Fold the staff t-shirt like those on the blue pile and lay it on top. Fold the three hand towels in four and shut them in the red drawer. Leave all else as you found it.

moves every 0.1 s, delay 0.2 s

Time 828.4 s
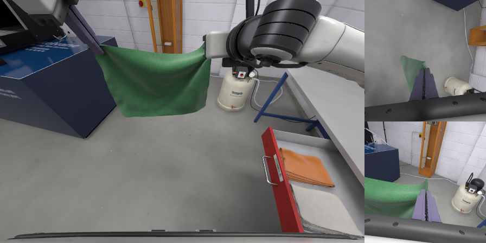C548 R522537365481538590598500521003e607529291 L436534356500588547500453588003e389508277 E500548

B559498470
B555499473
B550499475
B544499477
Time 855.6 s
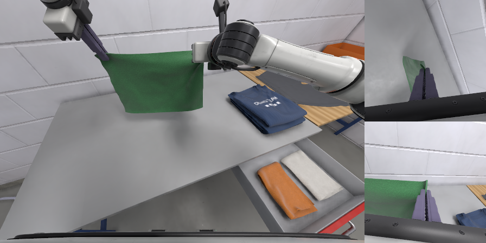C548 R520547381489541591599500512003e597534297 L430544370500588547499453588003e391513282 E500548

hold
hold
hold
hold
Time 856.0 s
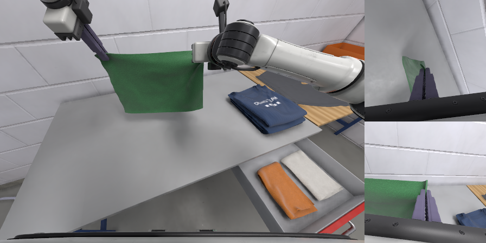C548 R520547381489541591599500512003e597534297 L430544370500588547499453588003e391513282 E500548

hold
hold
hold
hold
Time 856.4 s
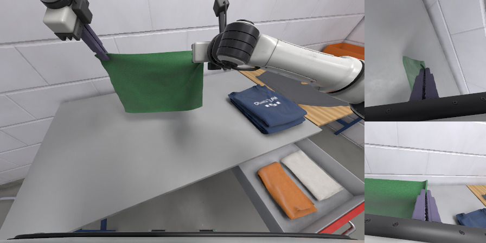C548 R520547381489541591599500512003e597534297 L430544370500588547499453588003e391513282 E500548

hold
hold
hold
hold
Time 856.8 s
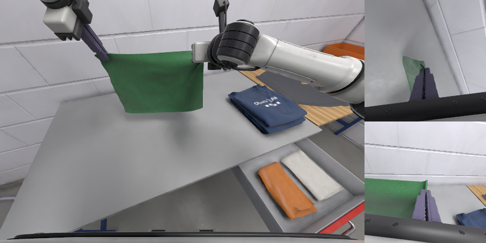C548 R520547381489541591599500512003e597534297 L430544370500588547499453588003e391513282 E500548

R500502501 L500502501
R500504502 L500504502
R500507503499500500500 L500507503
R500509503498500500500 L500509504
R500511504 L500510505
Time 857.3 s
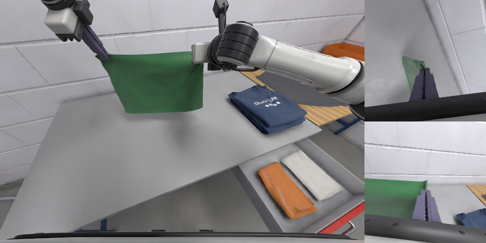C548 R520548381490541591599500512003e597535298 L430546371500588547499453588003e391514282 E500548

R500512505499500500500 L500511505
R500512505498500500500 L500513504
R500512505 L500513505
R500512505498500499500 L500512505
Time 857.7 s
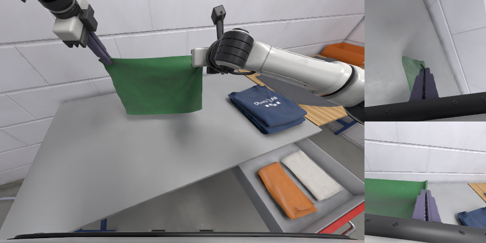C548 R520553383489543590599500512003e597537298 L430550373500588547499453588003e391516283 E500548

R500512505 L500512505
R500510504499500500500 L500511504
R501508503499501500500 L500509504
R501506503499501500500 L500506503
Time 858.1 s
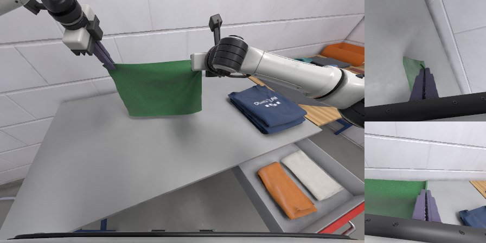C548 R520557385490545588599500512003e596538298 L430555375500588547499453588003e391518283 E500548

R500505502499500500500 L500504502
L500502501
hold
hold
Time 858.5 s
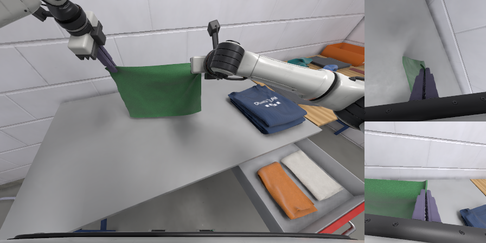C548 R520560386490547588599500512003e595539298 L430558376500588547499453588003e391520284 E500548

R500500500
hold
hold
hold
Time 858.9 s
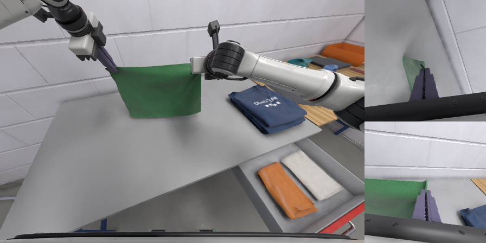C548 R520561386490547588599500512003e595540298 L430559376500588547499453588003e391520284 E500548

hold
hold
hold
hold
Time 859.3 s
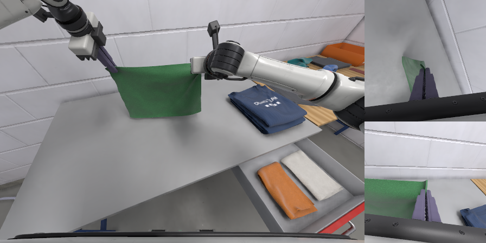C548 R520561386490547588599500512003e595540298 L430559376500588547499453588003e391520284 E500548

hold
hold
hold
R500508483497500500500e504497498 L500508483499500500500
R500515466494500499500 L500516466497500500500
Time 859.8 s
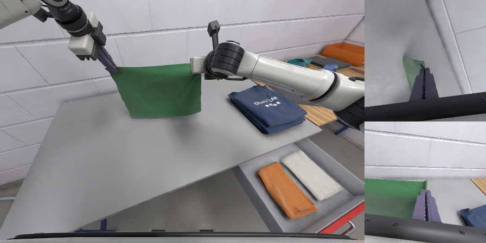C548 R520561386490547588599500512003e595540298 L430559376500588547499453588003e391520284 E500548

R501518459493500499500 L499518459496500500500e480504481
R501520460492501499500 L500518460495500500500
R501521461492501499500 L500520460495500500500
R500520461491500499500 L500521460495500500500
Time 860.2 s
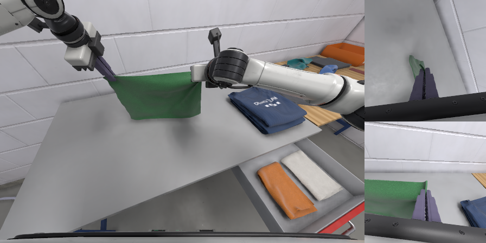C548 R520567373490554584599500512003e599540297 L430565363500590544499456590003e383522276 E500548

R500521462490500499500 L500522461494500500500
R500524463490501499500 L500524462493500500500
R500527464490501498500e501506500 L499526464492500500500
R500528465490500498500e499505500 L500527465492500500500
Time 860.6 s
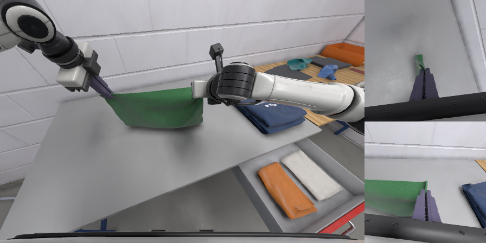C548 R520576356491564576599500512003e601543295 L431574346499593537499463593003e377526269 E500548

R500529466490500499500e500509499 L500528466492500500500
R500529467491500499500e499510499 L500529467492500500500
R500530468491501499500 L500531468492500500500
R500532469490501499500 L500532469492500500500
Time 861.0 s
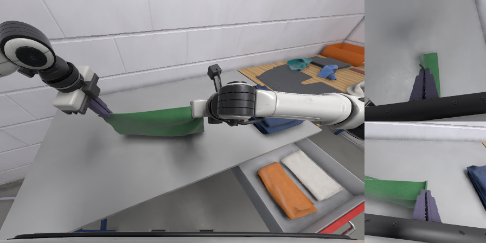C548 R520587342492573567599500512003e601545295 L431585332499596528499472596003e374529265 E500548

R500533470490500499500 L500532470492500500500
R500532472491500499500 L500532472492500500500
R500529476492500499500 L500529476493500500500
R500525481493500499500 L500525480495500499500e499504495
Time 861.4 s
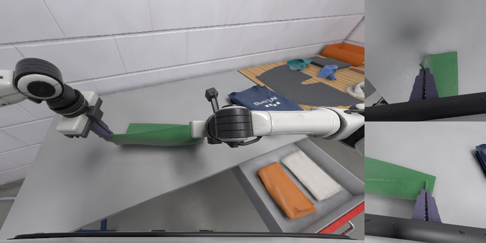C548 R521601328493582557599500512003e600552294 L431599318499599517499483599003e372533261 E500548

R500520486495500499500 L500519486496500499500
R500514490496500500500 L500514490497500500500
R500507495 L500508495
L500502499499500500500
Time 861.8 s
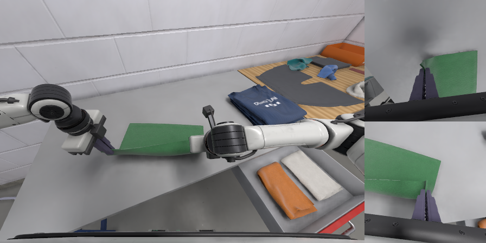C548 R521612320495587548599500512003e599557293 L431610309500600509499491600003e371535259 E500548

hold
hold
hold
hold
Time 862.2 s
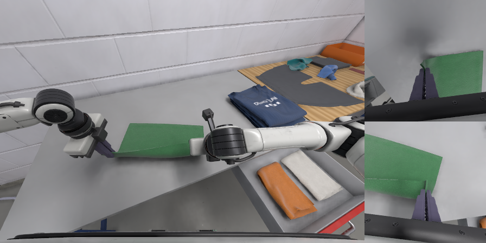C548 R521614318494588546599500512003e599558293 L431612308500600507499493600003e371536259 E500548

R501497502501501500500 L501496504499500500500
R501495505 L501492508
R501492508501501500500 L501490512498500500500
R501491510501502500500 L500488515498500500500
R501491513502502500500 L501487519498500500500
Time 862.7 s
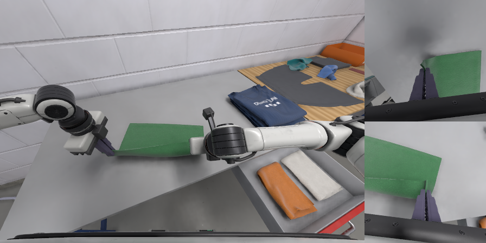C548 R521613319495588547599500511003e599557293 L431610310500600506499494600003e371536261 E500548

R501491515502502500500e499492503 L501488522497500500500
R501493515502502500500 L502491523497500500500
R501495516502502500500 L501494523498500501500
R501498516502502500500 L501497523498500501500
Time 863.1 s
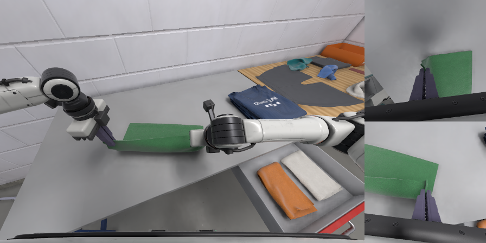C548 R521608326496587550600500508003e599554294 L432604319500600502499498600003e376534269 E500548

R502500517503502500500 L501500524498500500500
R501503517503502500500 L501504525498501500500e513498516
R501506518502502500500 L501506526499501500500
R501508518502502500500 L501508526499500500500
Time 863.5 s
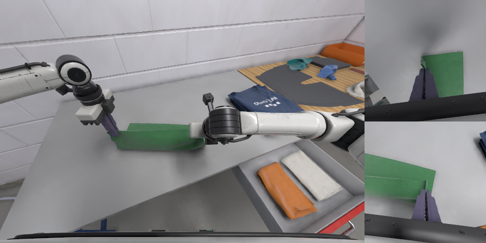C548 R522608332497585552600500506003e599554295 L432604328500600499499501600003e380533275 E500548

R502509518502502500500 L502509525498500500500
R502509517502502500500 L502510523498501500500
R502509516502502500500 L501511523499501500500
R501510515502502501500 L501513522499501500500
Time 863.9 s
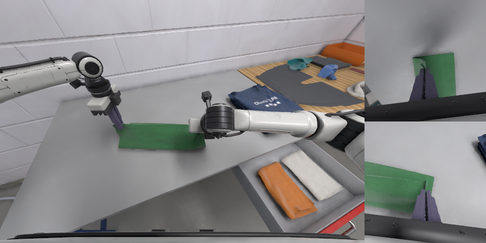C548 R522610340499584555600500503003e598555295 L432606340500600495500505600003e387534283 E500548

R501511514503502500500 L501514521
R501513513503501500500e497503500 L501517520499500501500
R501514513502501500500 L501519518498501501500
R501514511502502500500 L502520516498501500500
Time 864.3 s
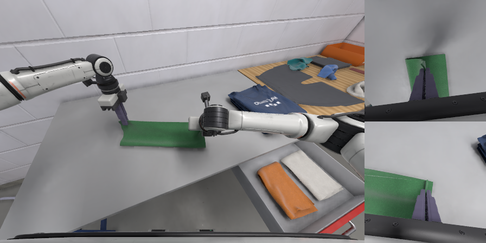C548 R523615347500582557600500500003e596557295 L433612349500600493501507600003e395537290 E500548

R501515509502502500500 L502521514499501500500
R501514506503502500500 L501520511499500500500
R501512504 L500517507
R500509503 L500513504
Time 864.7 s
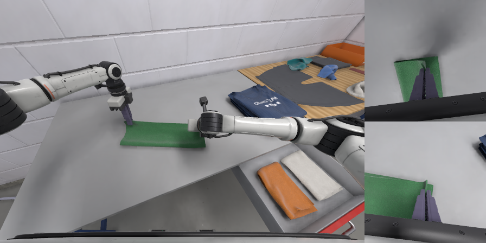C548 R523622352502580560600500498003e595560295 L434621356500599489502511599003e405542295 E500548

R500507501501501500500 L500509503500500501500
R500504500 L501505501
L500502500
hold
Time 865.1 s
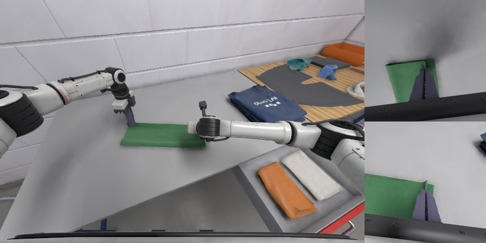C548 R523626353503579562600500496003e594563294 L434628359499599488502512599003e410546297 E500548

hold
R503500500500500500510 L500499502499500499510
R505500500500500500516 L500499505499500500516
R506500500 L501499506
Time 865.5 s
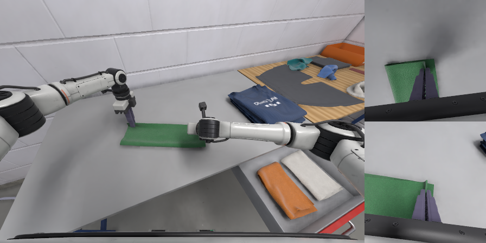C548 R523626353503579562600500496003e594563294 L434628359499599488502512599003e410546298 E500548

R506499500500500500526 L500499505500500500526
R505499500 L500499505
R505499500500500500507 L500499505500500500507
R506500500 L500499505
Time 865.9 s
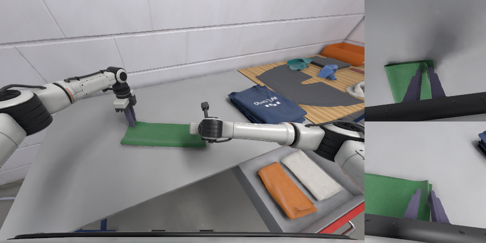C548 R526626353502579562600500496029e596562293 L434627361500599488502512599029e413546299 E500548

R506499500 L500499506
R505499500 L500499506
R505499500 L500500505
R505499500 L500500505
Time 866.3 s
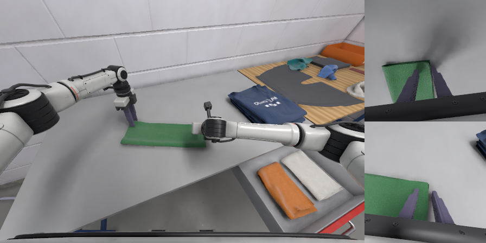C548 R528626353502579562600500496036e598562292 L434627364500599488502512599036e416546300 E500548

R506499500 L500499505
R506500500 L501499505
R505500500 L500499505
R503500500
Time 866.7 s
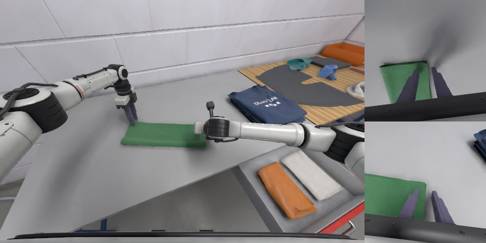C548 R531626353502579562600500496036e601561291 L434627366500599488502512599036e422547302 E500548

L500500501
hold
hold
R506486498497503500503 L498485500501496500503
R511473496495507501505e505483503 L497472500502490500505e477481495
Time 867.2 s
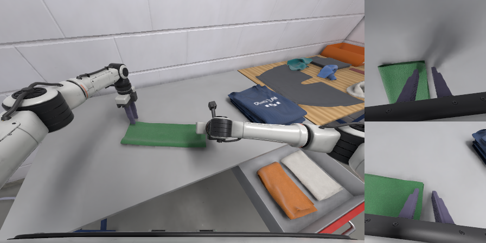C548 R532626353502579562600500496036e602561290 L434626367500599488502512599036e423547302 E500548

R513472495494509502500 L496475498503487500500
R514479495494509502506 L497487497502487500506
R514484495494511503500 L498495497500486500500
R514487494494513504500 L499498496499484500500
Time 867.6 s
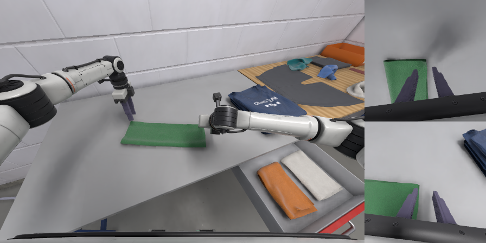C548 R536617352506582557599501488041e603556291 L433618367501600491490509599041e416541300 E500548

R514488494495513504500 L498500496500484499500
R513488494495513504500 L498501495500484499500
R512489494494513504503 L497501495500484500503
R513489494494513505504 L498500495500484500500
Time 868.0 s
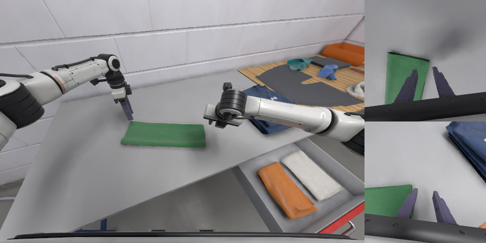C548 R542610349511587548595505470042e605553291 L432617365503600492467509594042e411540298 E500548

R513490494495513505500 L498500494499484500500
R513490494495513504500 L499500494499484499500
R513491494494512504500 L498500494500484499500e488497494
R512491494494512505500 L498500493500484500500e488496494
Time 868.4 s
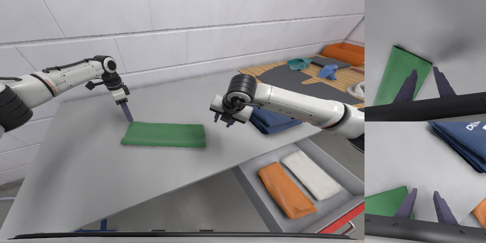C548 R548605346513592537586509449046e607551290 L431617362505600493442509581045e405541296 E500548

R513492493495513505500 L498500493500484500503e488498493
R512493493495513504504 L498500493499484500500e489499492
R512493493494513504500 L498500492499484499500e489499493
R512494493494513504505 L498501491500484499504
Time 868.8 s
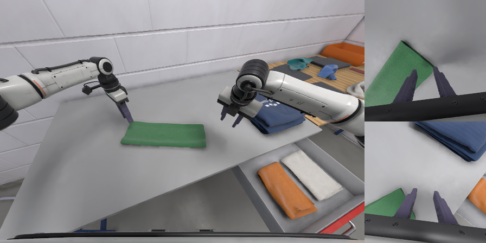C548 R553601344512595528575509435046e610550288 L430617360507600494426509567045e401540293 E500548

R512494493495513505500 L499501491500484500500
R512495492495513505500 L499500491499484500500
R512496492494513504500 L498500491499484500500
R512497493494512504503 L498501490500484500500
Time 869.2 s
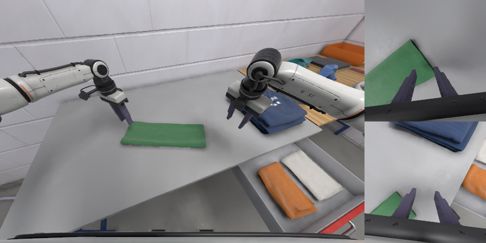C548 R558598341510598517560508421051e612549287 L429617356509600496412510546049e396539290 E500548

R511497493495512505500e508495493 L498502490500484499500
R511498492495513505500e510491492 L499501490500485499503
R510499493495511504500 L499501490500486500500
R509499495496509503500 L499501491499488500500
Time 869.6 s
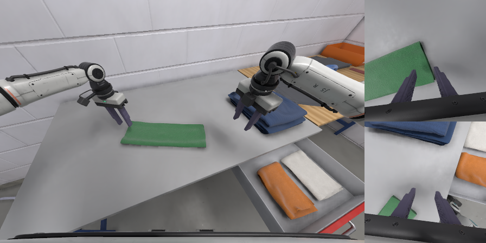C548 R564597337505600508543505410054e615548284 L429618352510599498403510523049e391539286 E500548

R506499496497507502500 L499500494499491500500
R505500497498505502500 L500501495500494500500
R502500498499503501500 L500501497500497500500
hold
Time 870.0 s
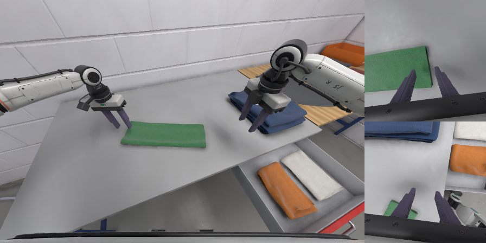C548 R568597335500600501529500404054e618546281 L428618348510599500401510504052e387539282 E500548

hold
hold
hold
hold
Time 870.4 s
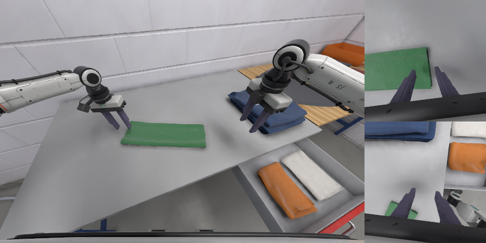C548 R568596334500600500527500404054e618546281 L428618348510599500401510502052e387539282 E500548

L501507501
L502515502
L503518502
L503517502e504504503
L502515502
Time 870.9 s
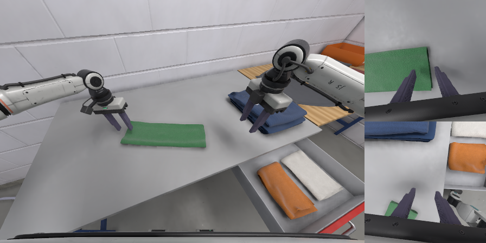C548 R568596334500600500527500404054e618546281 L429622348510599500401510502052e387541283 E500548

L502513502
L502510502
L501506501
L501503500
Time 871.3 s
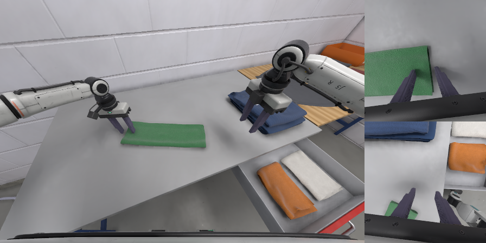C548 R568597334500600500527500404054e618546281 L430629349510599500401510502052e390543284 E500548

hold
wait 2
L500501500
L500502500
L500503500
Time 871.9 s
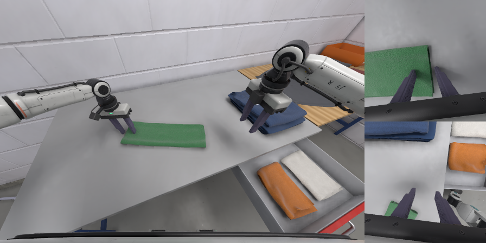C548 R568597334500600500527500404054e618546281 L430630349510599500401510502052e390544285 E500548

L500503500
L500503500
hold
L500502500
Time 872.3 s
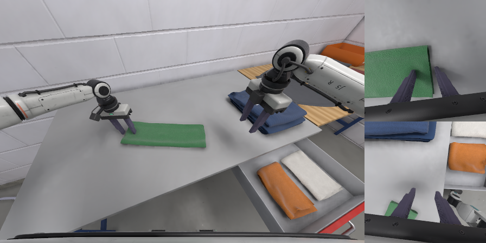C548 R568597334500600500527500404054e618547281 L430631349510599500401510502052e390544285 E500548

L500503500
L501503500500500499494
L503503500
L504503500500500498487
L506503500
L507503499500500497484
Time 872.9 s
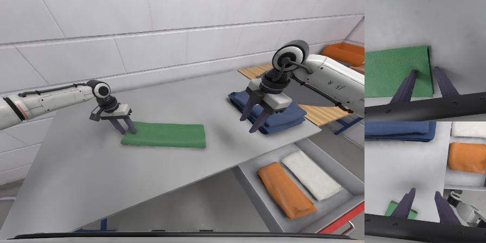C548 R568597334500600500527500404054e618547281 L430631349511599500401511502052e390545285 E500548

L506503499500500497500
L503503499499500497490
L505503499499500496490
L504503499500500496495
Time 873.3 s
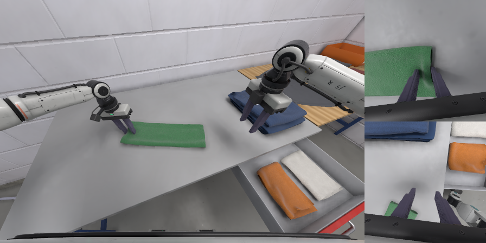C548 R568597334500600500527500404054e618547281 L432631349514599500401514502033e390545284 E500548

L504503499500500495500
L506503499499500495490
L506503499499500496500
L504502500500500498492
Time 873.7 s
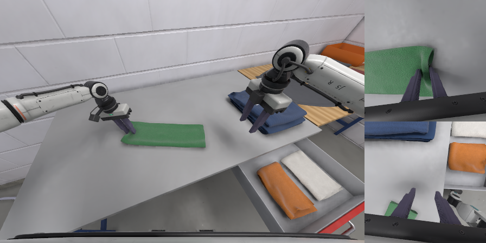C548 R568597334500600500527500404054e618547281 L434631349521598500402521502016e389547283 E500548

L504503500
L503503499500500500494
L502503499500501500494
L501503499500501500494
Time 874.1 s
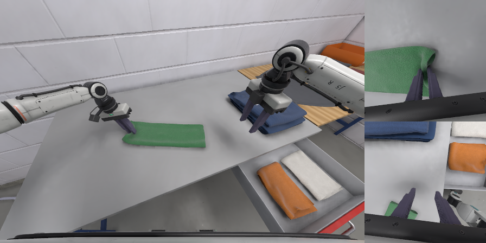C548 R568597334500600500527500404054e618547281 L435631349524597500403524502013e389547283 E500548

L500503499499500500500
L500504499
hold
hold
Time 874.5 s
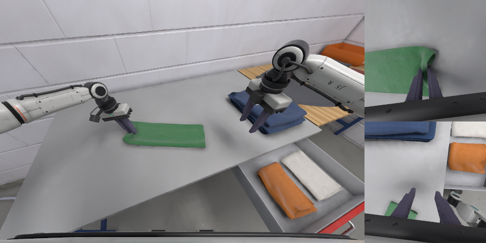C548 R568597334500600500527500404054e618547281 L436631349524597500403524502012e389547283 E500548

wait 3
L502499499
R501501500 L504494499
R501500500500501500500 L507487499500500501500
R501500500 L509482500500501501500
